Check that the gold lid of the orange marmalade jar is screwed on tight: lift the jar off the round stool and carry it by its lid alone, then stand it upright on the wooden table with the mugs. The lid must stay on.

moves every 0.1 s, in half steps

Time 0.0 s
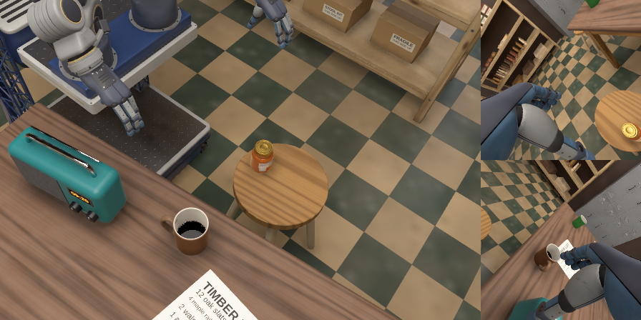C556 R452685400500600500578500437081t513490603i518589604m503590605r489590602e412610487 L531690469500600500422500563081t513510603i518411604m503411605r489410602e458610538

R499498502 L499498502
R491498496 L500508500500502500500
R477496487 L501524498500504500500
R461492478 L505550493500506500500
R452490472 L508576491500508500500
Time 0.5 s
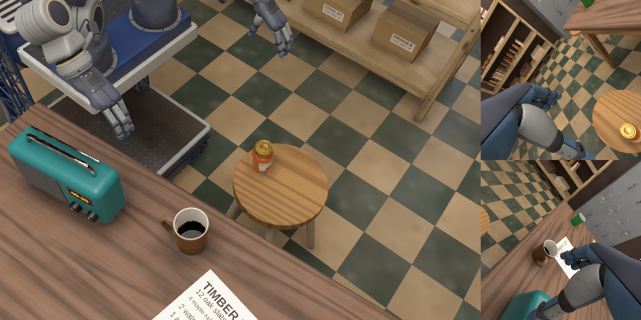C556 R446684396500600500578500437081t513490603i518589604m503590605r489590602e411610486 L531698468500600500425500566081t513510603i518411604m503411605r489410602e459611534

R453492473 L510578492498508499500
R464494478 L508564496498506499500
R471494482 L508554496500506500500
R471494485 L506552495500506500500
R476496489 L505548496500506500500
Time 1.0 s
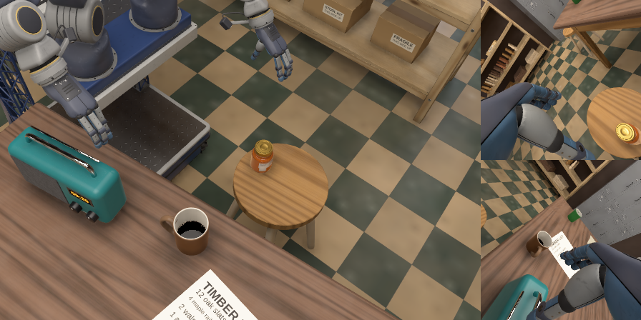C556 R438683390500600500578500437081t513490603i518589604m503590605r489590602e410610481 L534716466500600500429500570081t513510603i518411604m503411605r489410602e470614524

R486496493 L504544498500506500500
R489496495 L503544495
R489498495 L503542495498504499500
R489498495 L503540495498506499500
R492498497 L507556493500508500500
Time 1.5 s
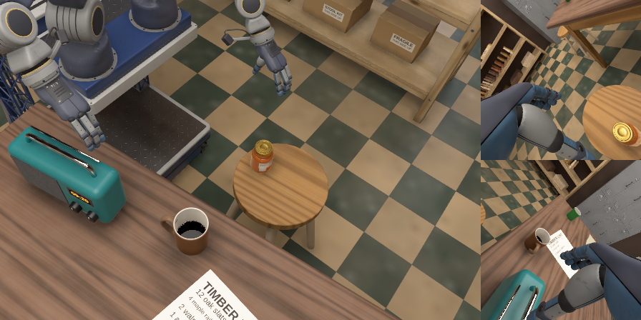C556 R435682388500600500578500437081t513490603i518589604m503590605r489590602e409611479 L536728464500600500432500573081t513510603i518411604m503411605r489410602e487619528

R494498501 L510584490500510500500
L511602491500512500500
R499498502 L508606491497512501500
L507608493497510501500
L506608495500510500500e595602500
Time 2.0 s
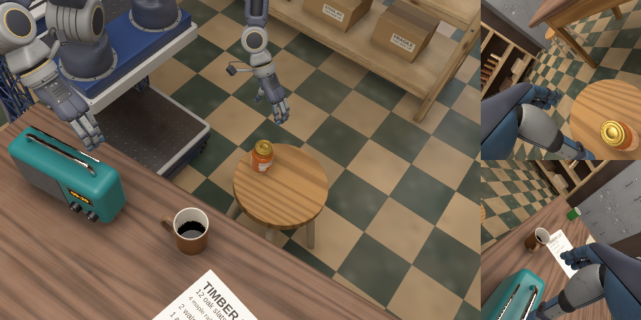C556 R435682388500600500578500437081t513490603i518589604m503590605r489590602e409611479 L539757462500600500440500580081t513510603i518411604m503411605r489410602e517639529

L505606496501510498500
L502606497500510500500
L501596498
L501580498498504499500
L500560500
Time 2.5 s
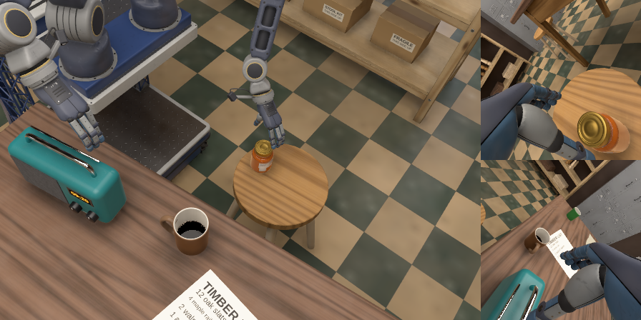C556 R435682388500600500578500437081t513490603i518589604m503590605r489590602e409610479 L539783461500600500445500584081t513510603i518411604m503411605r489410602e534666527

L499542502e518546502
L499522502e509528501
Le503510502
hold
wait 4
R498496503 L499496502
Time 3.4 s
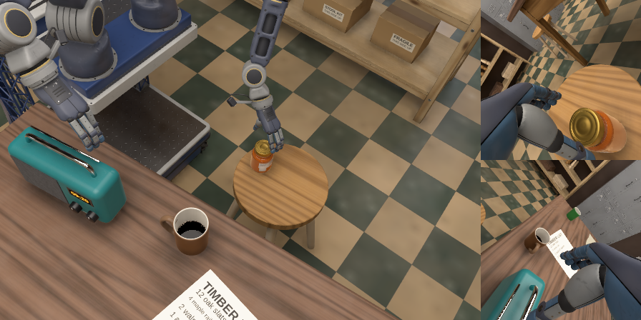C556 R435682388500600500578500437081t513490603i518589604m503590605r489590602e409611479 L540787461500600500445500584081t513510603i518411604m503411605r489410602e536672528

hold
hold
L497500501t500499500i500501500m500501500r500501500
L497514501t500496501i500505501m500505500r500505500
L498530499i500506501
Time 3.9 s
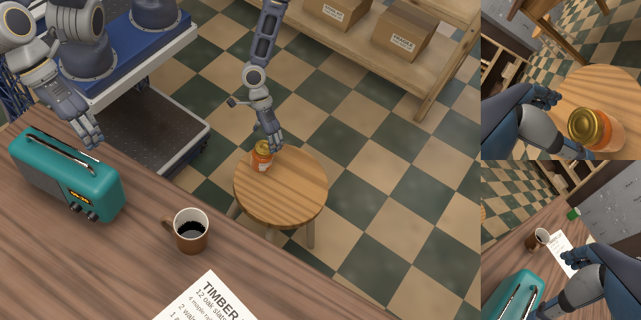C556 R435682388500600500578500437081t513490603i518589604m503590605r489590602e409611479 L539789461500600500445500584081t513508604i518414605m503413605r490413602e537673528

L498542499t500496501m500505500r500505500
L498544499t500490502i500504501m500501500r500506500
L497536501t500494500i500504500m500504500
L499524502i500504500m500505500r500505500
L499512502t500499499m500505500r500505500
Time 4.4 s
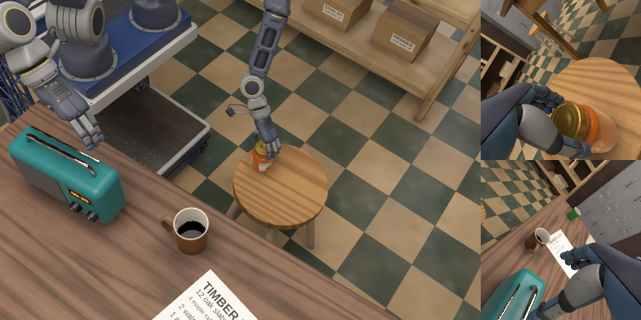C556 R435682388500600500578500437081t513490603i518589604m503590605r489590602e409611479 L539799461500600500445500584067t513500605i518421606m503420605r490421602e539683526

Lt500497500i500504500m500505500r500505500
Lt500495500i500504500m500505500r500505500
Lt500495500i500504500m500505500r500505500
Lt500496500i500504500m500505500r500505500
Lt500495500i500499500m499500500r500505500
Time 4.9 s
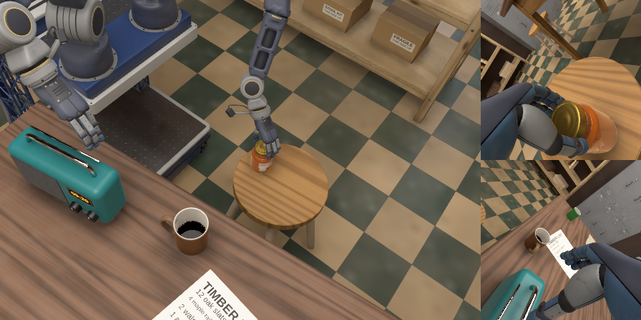C556 R435682388500600500578500437081t513490603i518589604m503590605r489590602e409611479 L539799461500600500445500584058t513495605i518425605m504425605r490429602e539684526

Lt500499500m500499500r500505500
Lt501483499i500509500m500505500r500501500
Lt502466493i499520498m501512498r500505500
Lt504455486i499527496m500515498r500507499
Li499525496
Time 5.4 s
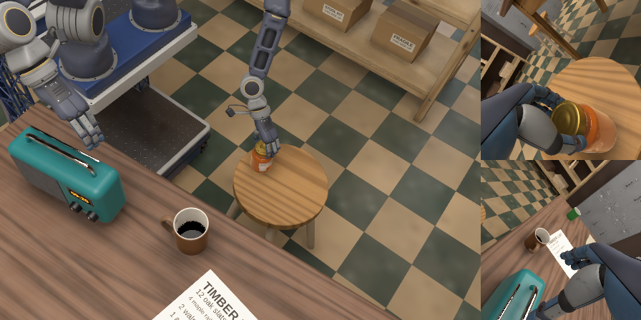C556 R435682388500600500578500437081t513490603i518589604m503590605r489590602e409611479 L539799461500600500445500584053t513492605i518427605m503425605r489431602e539684526

Lt504455484i499527495m500517497r501508499
hold
Lt503456484
Lt502456484
L500490500e499494502
L500478500500500500500e496482499
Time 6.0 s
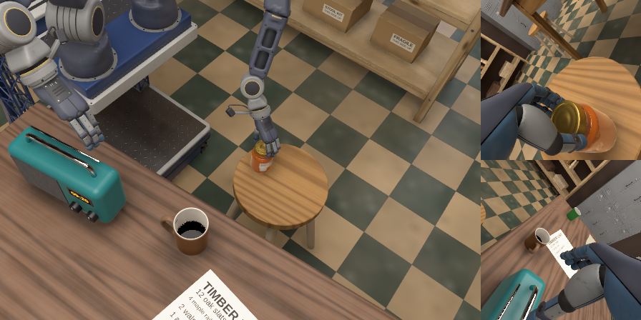C556 R435682388500600500578500437081t513490603i518589604m503590605r489590602e409611479 L539799461500600500445500584053t514491605i518427605m502426605r489431602e539683526

L500464500e493468503
L498454499e491458503
L499454502e491462503
L499464502e492470502
L497480501e494482498
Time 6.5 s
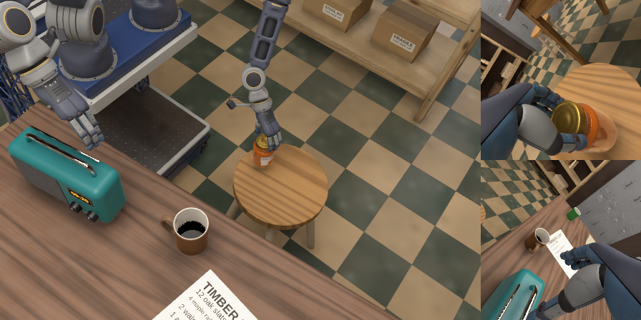C556 R435682388500600500578500437081t513490603i518589604m503590605r489590602e409610479 L539789461500600500445500584053t514491605i518427605m502426605r489432602e537675527

Lt501456484m502516497e496494495
L500494500
hold
hold
hold
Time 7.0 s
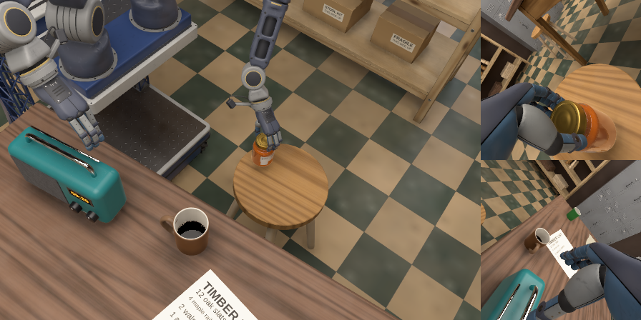C556 R435682388500600500578500437081t513490603i518589604m503590605r489590602e409611479 L539789461500600500445500584053t514491605i518427605m503426605r489431602e537674527

L493480495501506498500
L486462488501512498500
L477440477500516500500t500456484
L468422468500518500500e469432488
L464406463500520500500e459422486
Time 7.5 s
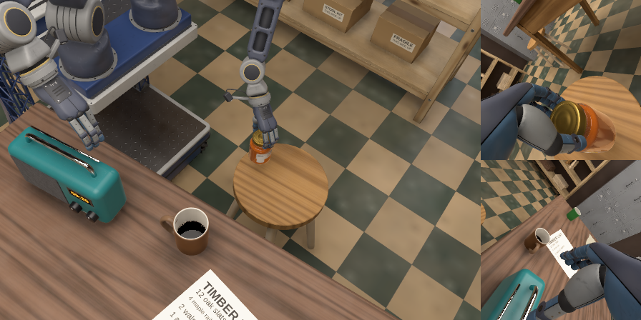C556 R435682388500600500578500437081t513490603i518589604m503590605r489590602e409610479 L536780457500600500453500588053t513492605i518427605m503426605r489431602e532663524

L462402464500522500500e448414484
L462400464500524500500e439416482
L461400461500526500500e435420485
L461400461500526500500e433426488
L461402461500528500500e434432491
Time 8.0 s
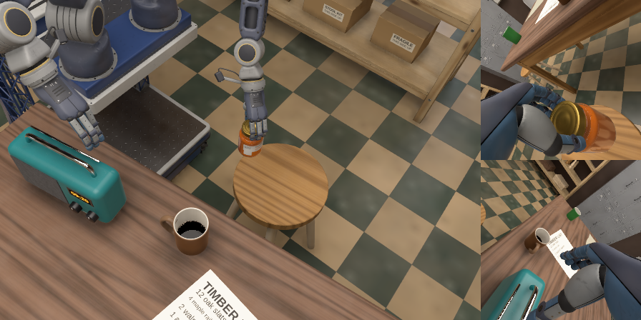C556 R435682388500600500578500437081t513490603i518589604m503590605r489590602e409610479 L524752445500600500477500597053t512492605i518428605m504426605r489431602e516641521

L461402461500528500500
L460404460500528500500
L453408455500528500500
L449414450500528500500e450470488
L446420444500528500500e460480484
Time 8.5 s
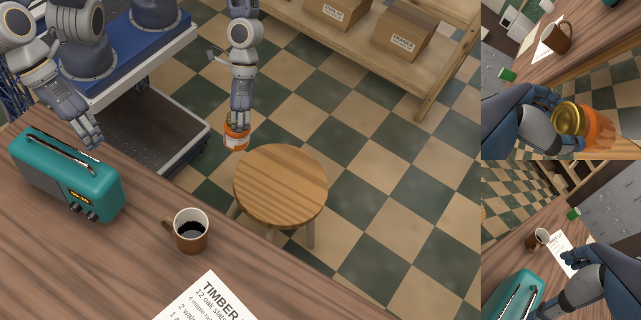C556 R435682388500600500578500437081t513490603i518589604m503590605r489590602e409610479 L512727433501600501504499600053t512492605i518428605m504426605r489431602e499627517

L443428441499526502500t504455484m500516497e463486477
L435438436497526501500e467494467
L431448431498526499500
L429460427500524500500
L427472426500522500500
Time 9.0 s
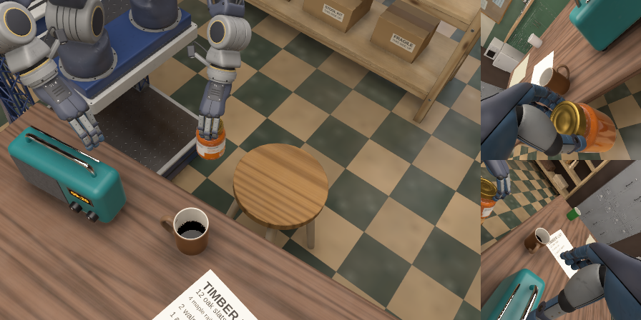C556 R435682388500600500578500437081t513490603i518589604m503590605r489590602e409611479 L495713415500600500528499596053t512492605i518428605m503426605r489431602e490626508

L425484426500522500500
L423492425498520499500
L422496422498516499500
L426502425500514500500
L432520434
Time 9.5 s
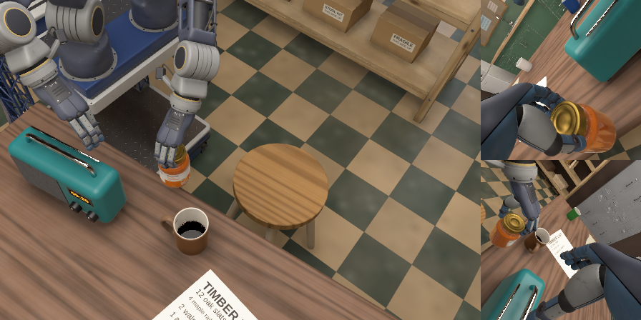C556 R435682388500600500578500437081t513490603i518589604m503590605r489590602e409611479 L474712393501600501544499590053t513492605i518427605m503426605r489431602e484634490

L442538443
L460546463
L478544480497500501500
R499498502 L491534492
L496520499
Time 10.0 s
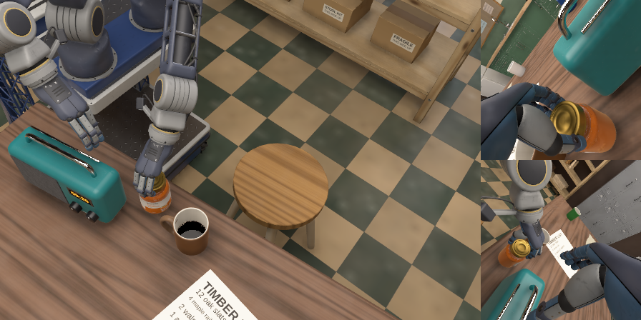C556 R435682388500600500578500437081t513490603i518589604m503590605r489590602e409611479 L465724384500600500545500589053t513492605i518427605m503426605r489431602e481643479

L499512502
L501508503
hold
L501500503
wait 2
L502502501t501476496i499514499m501508499r501504500
L502500501t500501500i500501500m500501500r500501500
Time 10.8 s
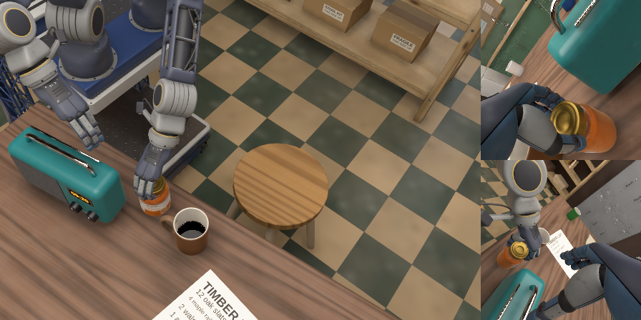C556 R435682388500600500578500437081t513490603i518589604m503590605r489590602e409611479 L465727384500600500545500589053t513492605i518427605m503426605r489431602e482644478

L501500503t500502500i500498500m500498500r500498500
Lt499503499i500496500m500496500r500495500
Lt499513499i500490500m500489500r500489500
Lt500521497i500484498m500484500r500481500
Lt500516498i500488498m500489500r500486500
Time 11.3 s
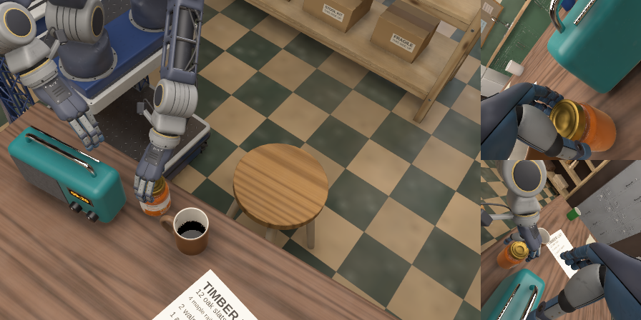C556 R435682388500600500578500437081t513490603i518589604m503590605r489590602e409611479 L465727384500600500545500589070t513501604i518419605m503418605r489423603e482644478

Lt500506499i500495499r500491499
Lr500497499
L499494502t500498501
L499480502
L499464502
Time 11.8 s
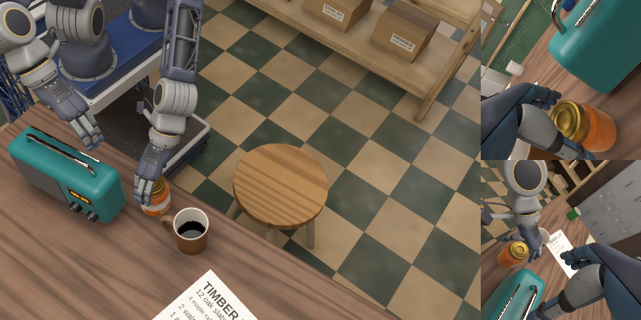C556 R435682388500600500578500437081t513490603i518589604m503590605r489590602e409611479 L465725384500600500545500589081t513511603i518410604m503410605r489410602e482643479

L501438506
L504416515
L517410536
L527416555
L531436565
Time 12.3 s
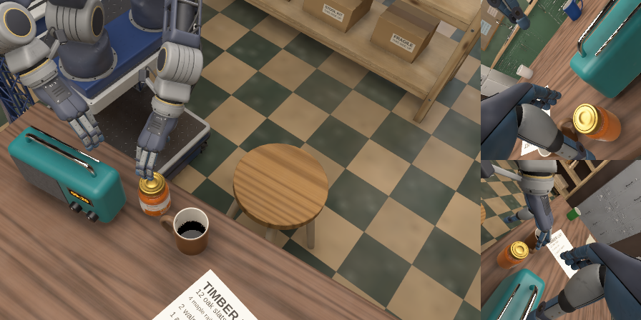C556 R435682388500600500578500437081t513490603i518589604m503590605r489590602e409611479 L468707389500600500545500589081t513511603i518410604m503410605r489410602e481633490

L529456564
L522472549
L515480532
L507490515
L501496506
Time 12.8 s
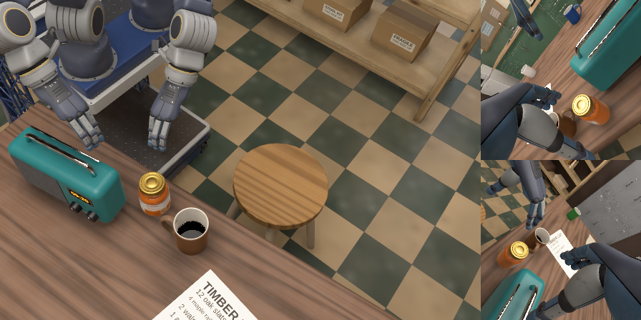C556 R435682388500600500578500437081t513490603i518589604m503590605r489590602e409611479 L474698401500600500545500589081t513511603i518410604m503410605r489410602e482626500

hold
hold
hold
hold
hold
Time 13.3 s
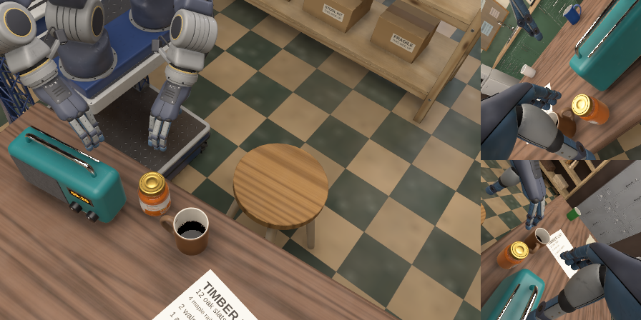C556 R435682388500600500578500437081t513490603i518589604m503590605r489590602e409611479 L474698402500600500545500589081t513511603i518410604m503410605r489410602e482626500

hold
hold
hold
hold
hold
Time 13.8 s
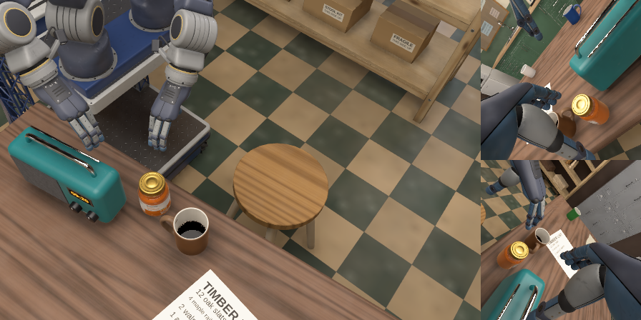C556 R435682388500600500578500437081t513490603i518589604m503590605r489590602e409611479 L474698402500600500545500589081t513511603i518410604m503410605r489410602e482626500

done
